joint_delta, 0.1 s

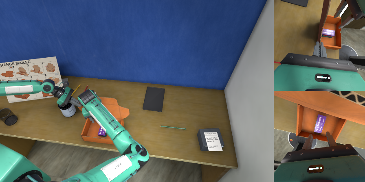R joints 48 15 -65 96 46 -103 24, 538 -12 164, 6 -3 -100, 67 -74 6, 49. L joints 57 51 -81 101 95 -39 -41, 577 143 180, 17 -68 -71, -97 -26 2, 2. Torso joints 752. Base. Camera 107 -496 1094, 58 29 -76, 41 -91 -4

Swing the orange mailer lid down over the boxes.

R539508483537538484380500 L501499500498500497500498 B500500500
